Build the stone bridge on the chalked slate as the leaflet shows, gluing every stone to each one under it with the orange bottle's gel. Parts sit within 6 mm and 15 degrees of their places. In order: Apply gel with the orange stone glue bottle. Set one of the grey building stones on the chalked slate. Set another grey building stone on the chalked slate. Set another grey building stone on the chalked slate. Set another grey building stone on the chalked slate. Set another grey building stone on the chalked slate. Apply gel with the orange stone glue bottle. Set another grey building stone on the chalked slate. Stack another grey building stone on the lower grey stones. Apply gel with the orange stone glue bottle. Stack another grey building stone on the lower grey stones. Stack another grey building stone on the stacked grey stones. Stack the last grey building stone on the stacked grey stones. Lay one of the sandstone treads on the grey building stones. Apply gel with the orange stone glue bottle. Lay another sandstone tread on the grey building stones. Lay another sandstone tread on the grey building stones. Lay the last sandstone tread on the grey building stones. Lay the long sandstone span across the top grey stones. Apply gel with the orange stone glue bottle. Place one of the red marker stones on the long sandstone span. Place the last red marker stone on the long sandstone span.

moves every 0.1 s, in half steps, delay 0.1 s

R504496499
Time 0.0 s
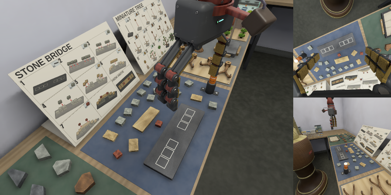C544 R522564321501600499421500438132e584436260

B502496504
B506487514
R504498503 B512474528
B519462541
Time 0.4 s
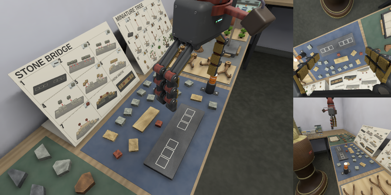C544 R521564321501600500423501436132e584436261

B524453551
B527447558
B529444561
B529445560
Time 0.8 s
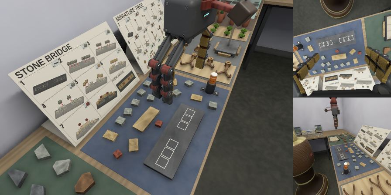C544 R517564328501600499434500425132e588436276

B526449556
B522457547
B516467536
B510480522
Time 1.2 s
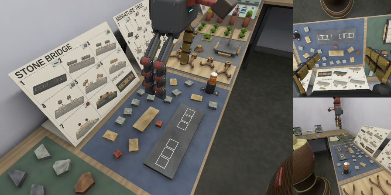C544 R511564333501600500446500416132e590436293

hold
hold
hold
hold
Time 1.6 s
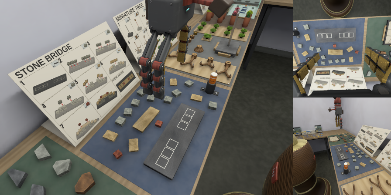C544 R510564332501600500448501415132e590436296

hold
hold
hold
hold
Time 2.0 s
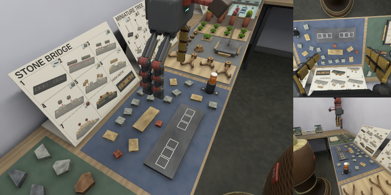C544 R510564333501600500448500415132e590436297

R516504515500490502460
R533516534502478502460
R553528558502462502460
R565536572502450502500
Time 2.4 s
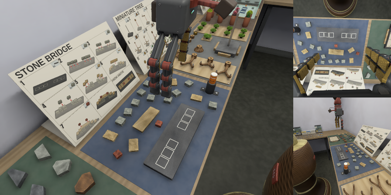C544 R514567337500600500457500409132e591436298

R573540580500446500500
R575542580502446498460
R573542580504446499460
R573544580504444499460
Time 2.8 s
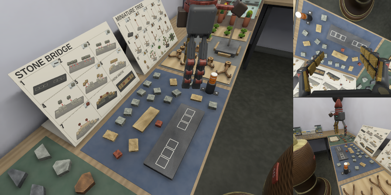C544 R529575353499600499496499400105e593438304

R575542580502444498460
R573542582502444498460
R573542582502444498460
R573542580504444499460
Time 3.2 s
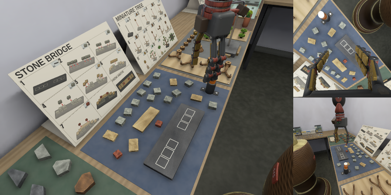C544 R544585370499600499536499407079e594441313

R573542580504444499467
R574542578502444498500
R572540577502446498500
R565538570502450498500
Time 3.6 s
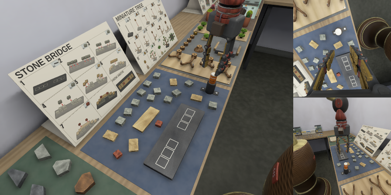C544 R561595388499600499573500432042e596447329

R548530551504462499500
R531522532504474499500
R514508515
hold
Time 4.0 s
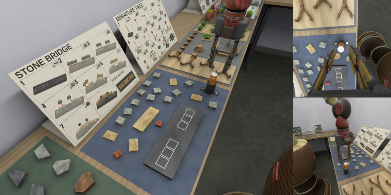C544 R568601396499600500585500448042e598451335

hold
R501498496500500500500
hold
hold
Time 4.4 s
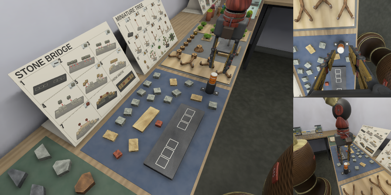C544 R568601396500600500585500448042e598451335

R500496498
hold
R501494496
R501492496
R501492496
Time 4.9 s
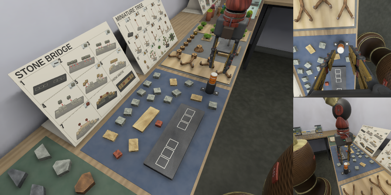C544 R568601396500600500585500448042e598451335

hold
hold
R494500499
R492506501
R494526501
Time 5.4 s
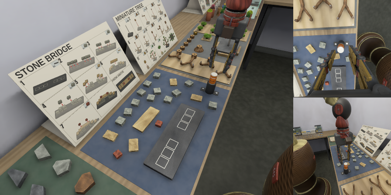C544 R567601396500600500585500448042e597451336

R498548500
R500554498
R500546498
R500530498
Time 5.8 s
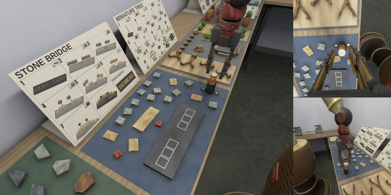C544 R567609397500600499585500448042e595456340

R501520496
R500508498
hold
hold
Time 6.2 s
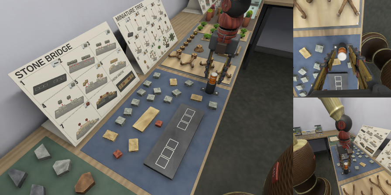C544 R566615397500600500585500448042e594459343

hold
R501496496500500500479
hold
hold
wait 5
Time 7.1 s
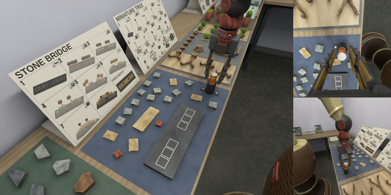C544 R566615397500600500585500448034e594459343

hold
hold
hold
hold
R502486498
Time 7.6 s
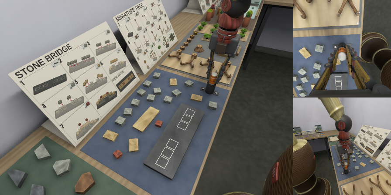C544 R566615397500600500585500448024e594459343

R502468498
R500440498
R501412496
R489408480
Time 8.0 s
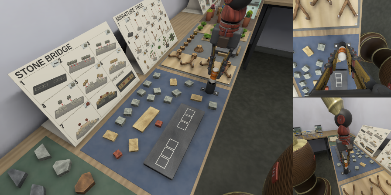C544 R567607397500600500585500448024e595455340

R469432454
R452468427
R442496415
R439510410
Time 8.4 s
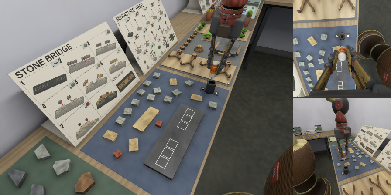C544 R558596384500600501585500448024e595447326

R441516408
R441514408
R441514408
R441516408
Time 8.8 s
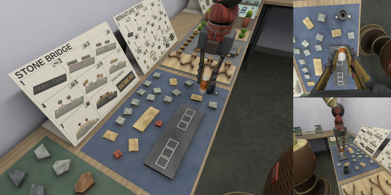C544 R545599366501600501585500448024e589446319

R439516408
R439516408
R441514408
R440514410
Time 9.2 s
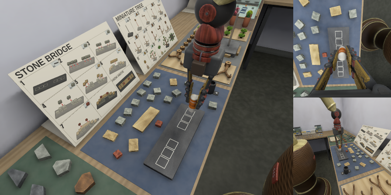C544 R534603349501600501585500448024e583447313

R440516410
R441516408
R441516408
R440514412
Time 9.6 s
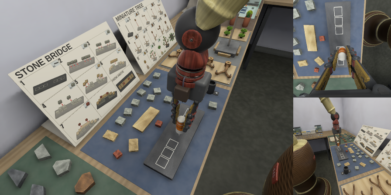C544 R519607328501600501585500448024e573450304

R443514417
R455514431
R469512454
R486510475
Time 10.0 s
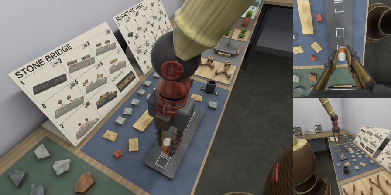C544 R510610315501600501585500448024e567453298

hold
hold
hold
hold
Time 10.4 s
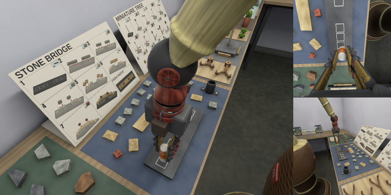C544 R508611313500600500585500448024e565454297

hold
hold
R504498503
hold
hold
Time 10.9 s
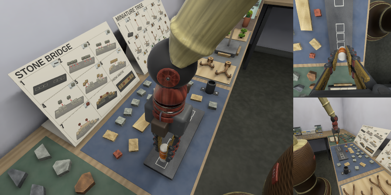C544 R508611313500600500585500448024e565454297

hold
R501498506
R498502510
R499512508
R502518502
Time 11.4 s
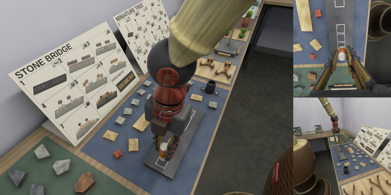C544 R508611314500600500585500448024e564454298

R504514501
R504500501
R507486505
R510474514
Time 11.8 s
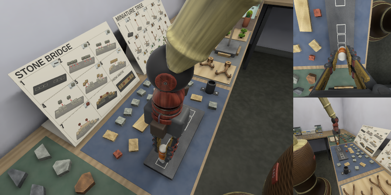C544 R508614315500600500585500448024e563456299

R517476529
R526492539
R522510534
R513520520
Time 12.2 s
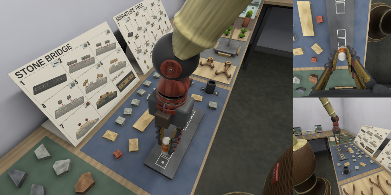C544 R511611320500600500585500448024e566454301

R507514507
R504502503
R507486505
R512474512
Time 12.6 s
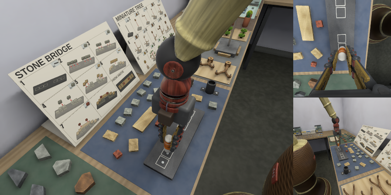C544 R513614322500600500585500448024e566455303

R519476530
R525492541
R522510534
R513520520
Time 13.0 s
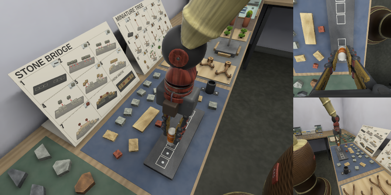C544 R516611328500600500585500448024e569453305

R507514507
R504502503
R508484503
R512474514
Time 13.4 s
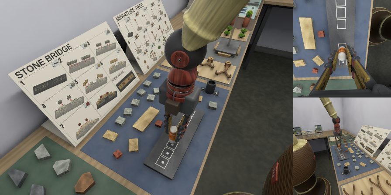C544 R517614330500600500585500448024e568455307

R527474541
R541484568
R549496582
R547504577
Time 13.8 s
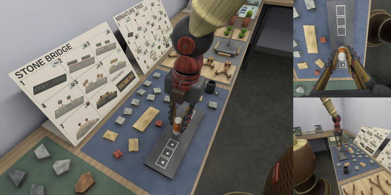C544 R523610340500600500585500448024e574453312

R533516553
R518522525
R507516507
R504502501
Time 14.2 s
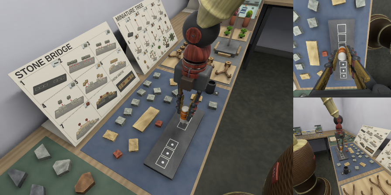C544 R529614349500600499585500448024e574455317

R506484503
R510474512
R518478527
R526492539
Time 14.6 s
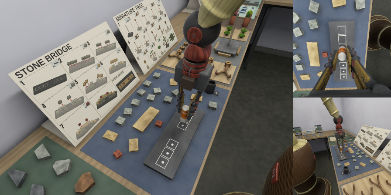C544 R530612350500600500585500448024e575454317

R522510534
R514520523
R507516507
R502502500
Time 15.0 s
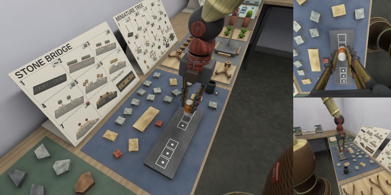C544 R534614357500600500585500448024e576455321

R502482498
R502470498
R502474500
hold
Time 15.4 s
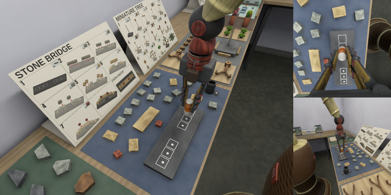C544 R534612357500600500585500448024e578454320

R500496500
hold
R502496498
hold
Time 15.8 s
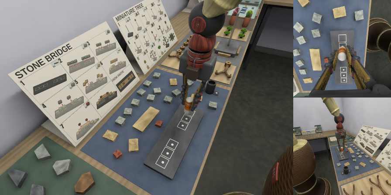C544 R533611357500600500585500448024e578453320

R509492506
R519486520
R532476538
R549466557
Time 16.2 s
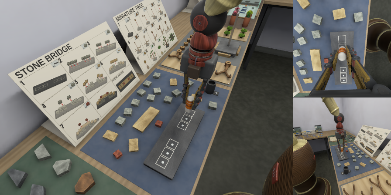C544 R535609359500600500585500448024e579453320

R559458571
R564456576
R564456576
R564456574
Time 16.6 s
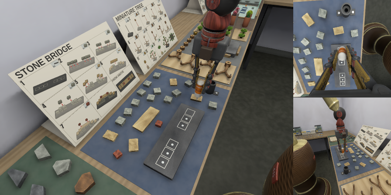C544 R546602372499600499585501448024e588449324

R562456574
R562456576
R557474569
R551508560
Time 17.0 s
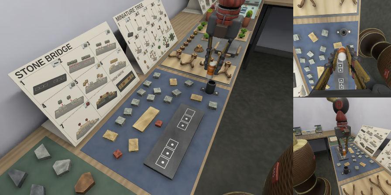C544 R559594388499600499585501448024e597447327

R536544541
R515570519
R504574501
R499556494
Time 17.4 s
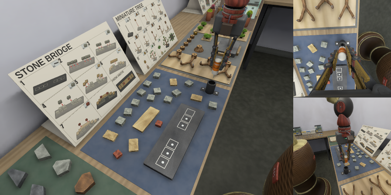C544 R567603397500600499585500448024e596454338

R499528496
R501510496
hold
hold
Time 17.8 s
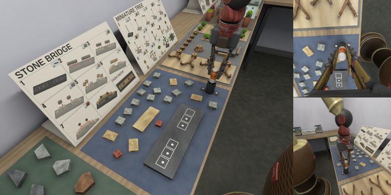C544 R567609397500600500585500448024e595456340

hold
hold
R501496496
R499496494
hold
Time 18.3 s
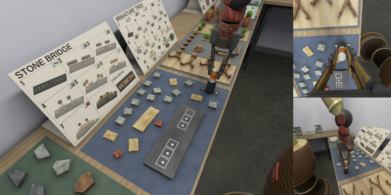C544 R566609397500600500585500448024e595456340

hold
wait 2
R500498498
R500502498
R502506498
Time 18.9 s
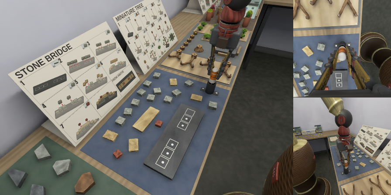C544 R566610397500600500585500448024e595456340

R502508498
R501508496
R501508496
R501508496
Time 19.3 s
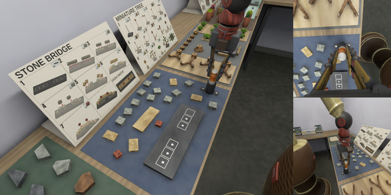C544 R566612397500600500585500448024e594458341

R500508498
R500508498
R500506498
R503502496
